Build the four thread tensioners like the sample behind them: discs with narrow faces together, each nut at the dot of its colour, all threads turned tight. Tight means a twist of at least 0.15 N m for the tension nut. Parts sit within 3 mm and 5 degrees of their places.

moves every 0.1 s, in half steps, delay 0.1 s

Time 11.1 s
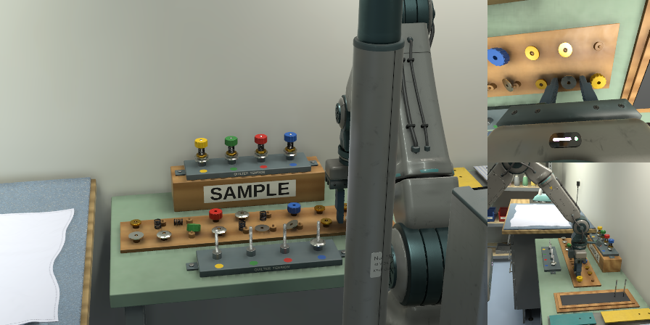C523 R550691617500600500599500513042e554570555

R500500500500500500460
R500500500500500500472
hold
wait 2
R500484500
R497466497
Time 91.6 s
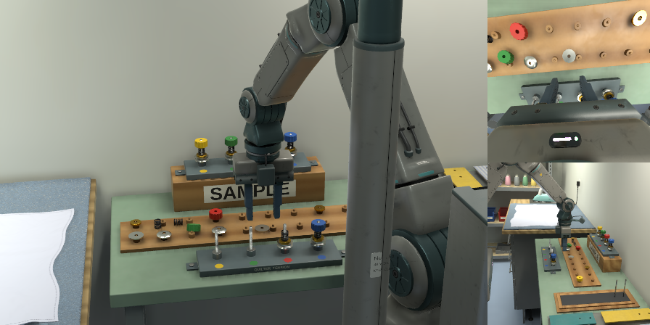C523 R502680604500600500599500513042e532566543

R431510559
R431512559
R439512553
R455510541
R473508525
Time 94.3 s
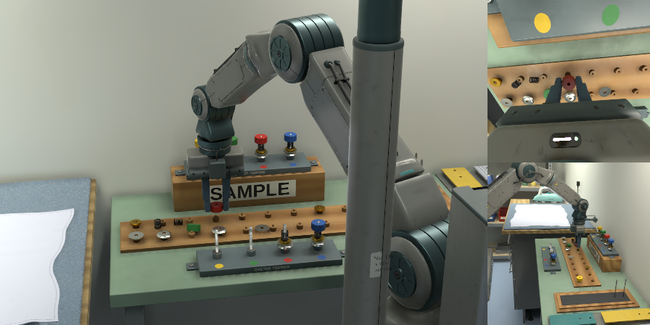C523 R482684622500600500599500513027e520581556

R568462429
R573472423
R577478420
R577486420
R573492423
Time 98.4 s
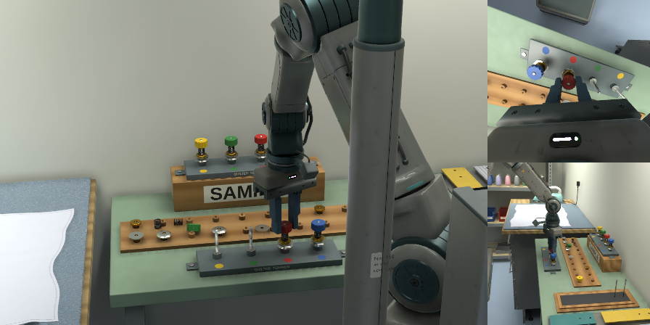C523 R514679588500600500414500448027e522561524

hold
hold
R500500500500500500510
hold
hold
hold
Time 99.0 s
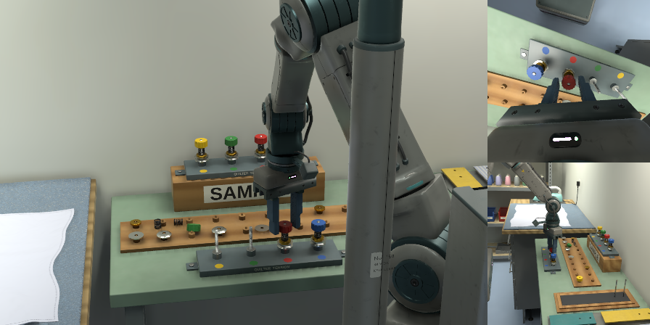C523 R514679588500600500414500449037e522561524

R500500500500496500500
R500500502500462500500
R500500502500420500500
R500500500500398502500
R500500500500394502500
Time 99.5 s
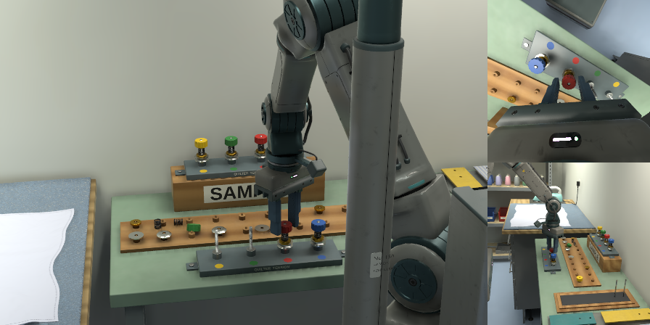C523 R514679588500600500433500426037e524560525

R500500500500392500500
R500500500500392500500
R500500500500394500500
R502500500500394500500
R500500500500392500500
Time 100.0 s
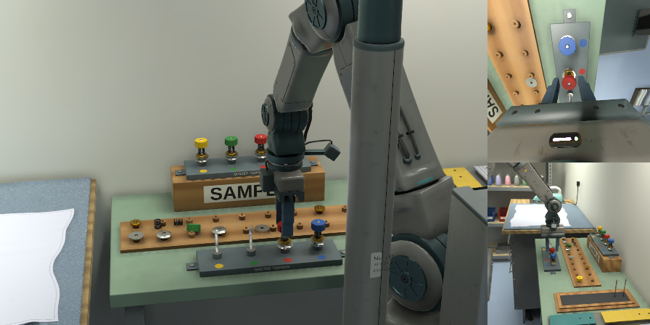C523 R514679588500600500527500404037e531558528

R500500500500392500500
R500500500500394500500
R500500500500394500500
R500500500500394500500
R500500500500392500500
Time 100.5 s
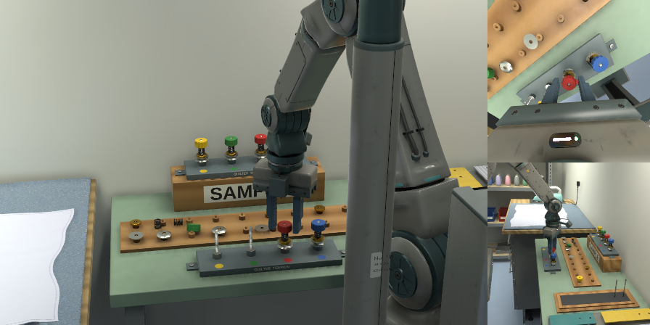C523 R514679588500600500596500472037e537558531

R500500500500392500500
R500500500500394500500
R500500500500394500500
R500500500500392500500
R500498500500392500500
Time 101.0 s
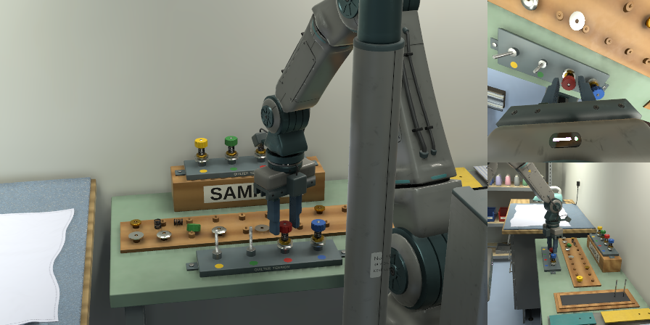C523 R514679588500600500575500566037e543558534

R500498500500394500500
R500500500500394500500
R500500500500392500500
R500500500500392500500
R500500500500394500500
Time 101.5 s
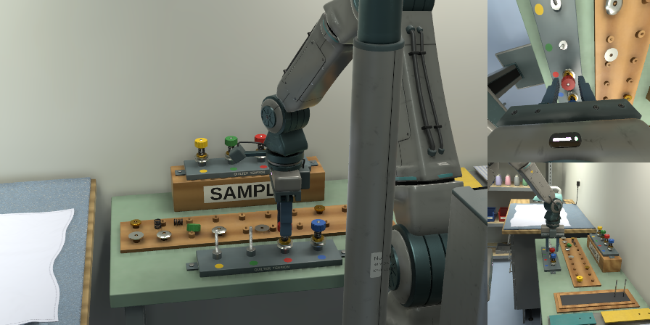C523 R514679588500600500484500599037e549558537

R500500500500394502500
R502500500500394502500
R501500498500392500500
R500500498500392500500
R498500500500394500500
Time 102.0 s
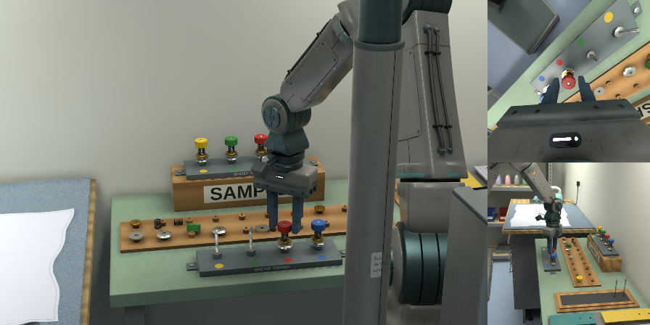C523 R514679588500600500408500539037e556560540

R500500500500396502500
R500500500500430502500
R500500500500472500500
R500500500
hold
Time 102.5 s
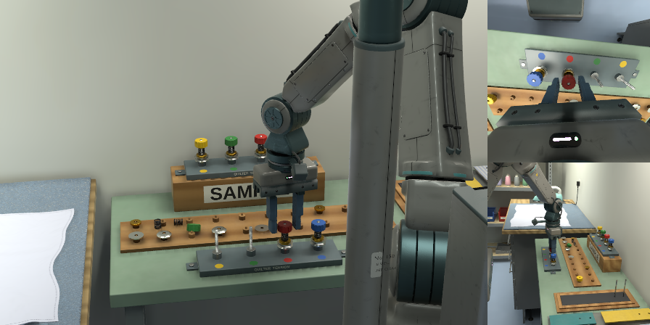C523 R514679588500600500405500468037e562562544

hold
hold
R500500500500500500463
hold
hold
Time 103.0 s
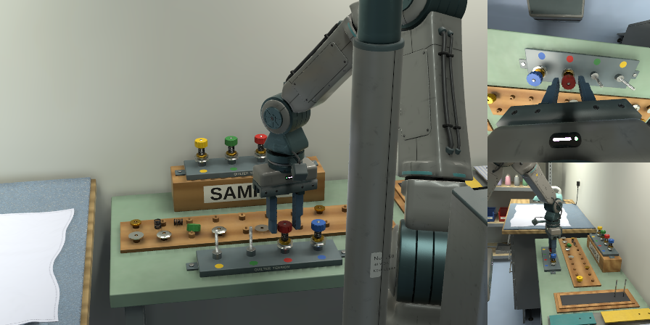C523 R514679588500600500405500468030e562562544

hold
R500500500500518500500
R500500500500558500500
R500500500500592500500
R500500500500606500500
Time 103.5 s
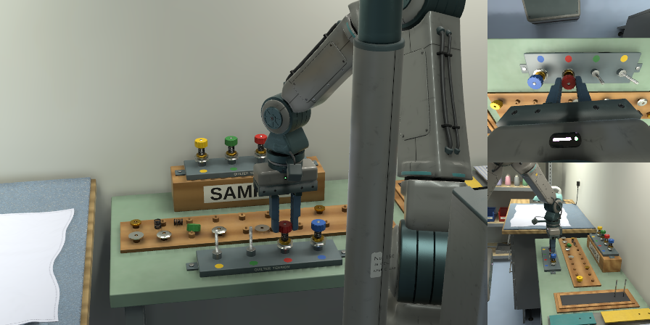C523 R514679588500600500401500487026e560561543

R500500500500608500500
R498500500500606500500
R498500500500606500500
R498500500500608500500
R498500500498608500500
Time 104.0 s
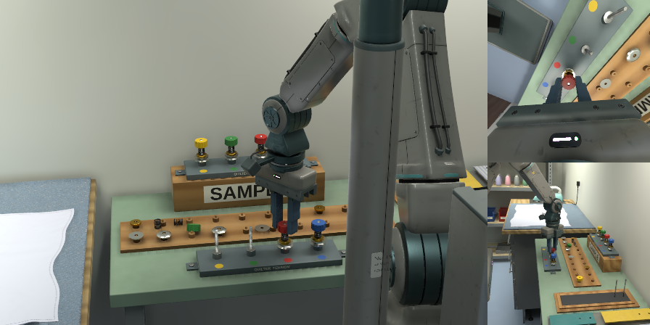C523 R514679588500600500435500576026e552559539

R498500500498606500500
R498500500500606498500
R498500500500608498500
R498500500498608500500
R499500502500606500500
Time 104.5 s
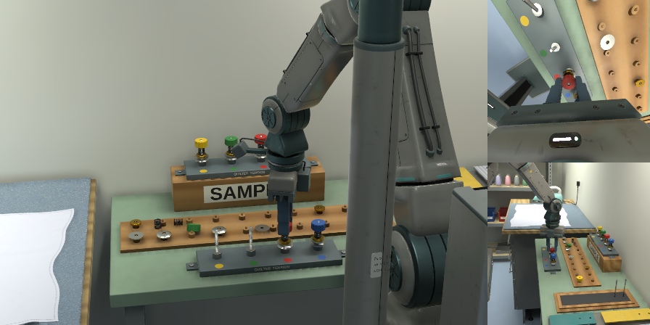C523 R514679588501600500531500595026e546558535

R499500502500606500500
R499500502500608500500
R499500502500608500500
R499500502500608500500
R499500502500606500500
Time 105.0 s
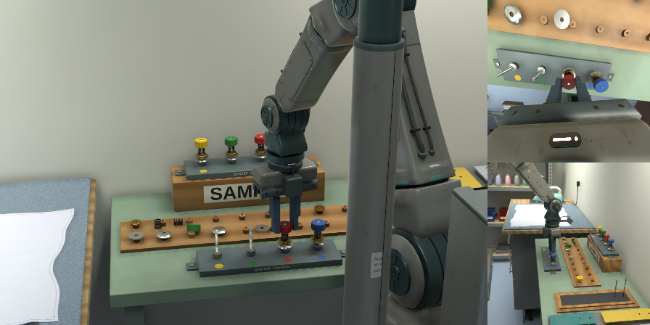C523 R514679588500600500597500525026e540558533

R500500502500606500500
R500500502500608500500
R500500502502608500500
R500500502502606500500
R500500502500606500500
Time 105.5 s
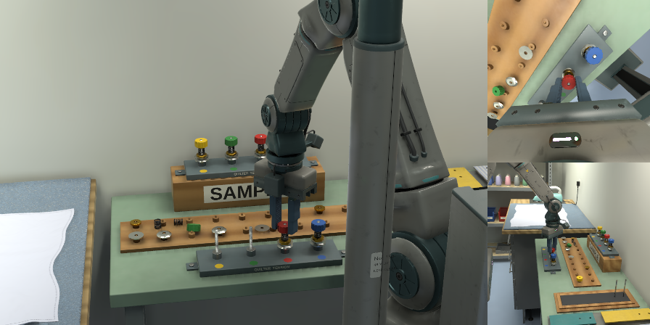C523 R514679588500600500572500431026e535558530

R500500502500608500500
R500500502500608500500
R500500502500608500500
R500500502500608500500
R500500502500606498500
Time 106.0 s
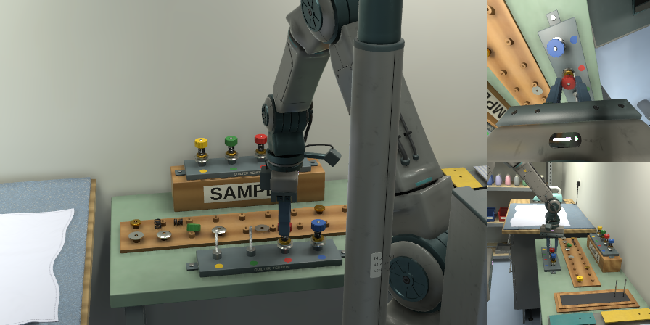C523 R514679588500600500480500402026e529559527

R502502501500606498500
R502500501500590500500
R500500502500550500500
hold
hold
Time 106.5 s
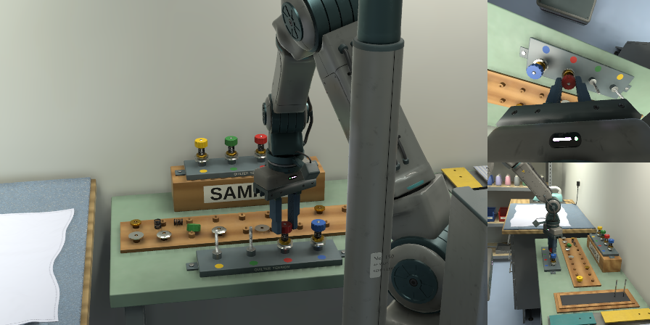C523 R514679588500600500415500448026e522560525

R500500502500498500511
hold
R502502500500496500500
R500502498500464500500
R500500498500420500500
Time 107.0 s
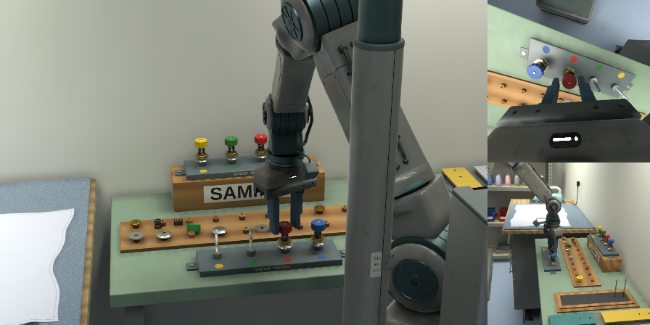C523 R514680588500600500415500448037e522561525

R502498500500398500500
R502500500500394500500
R500500500500392500500
R500500500500392500500
R500500500500392500500
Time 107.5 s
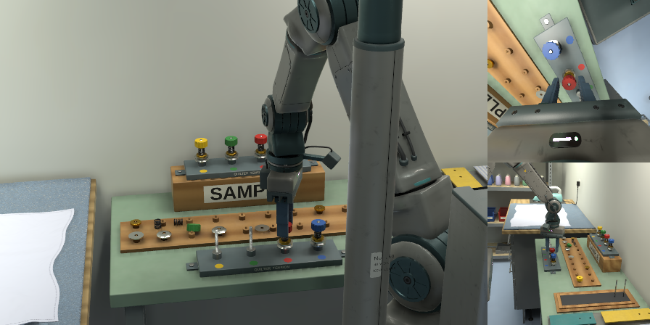C523 R514680588500600500487500401037e529559527

R500500500500394500500
R500500500500394500500
R500500500500392500500
R500498500500392500500
R500498500500394500500
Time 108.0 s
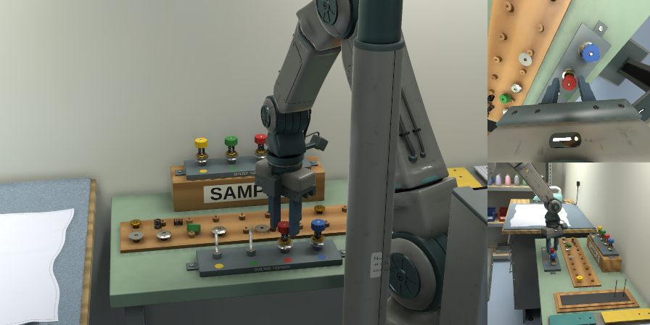C523 R514680588500600500577500436037e535558530

R500500500500394500500
R500500500498392500500
R500500500498392500500
R500500500500394500500
R500500500502394500500
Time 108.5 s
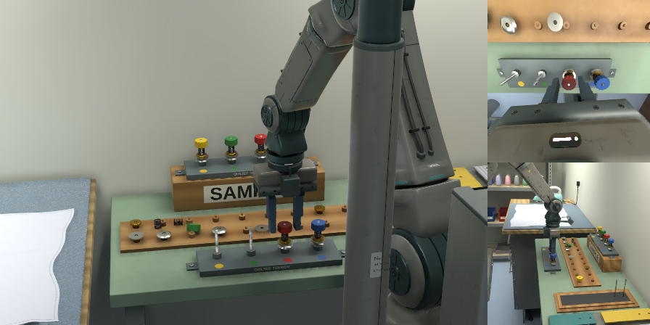C523 R514680588500600500595500532037e541558533

R500500498500392500500
R502500500500392500500
R500500500500394500500
R500500500500394500500
R500500500500394502500
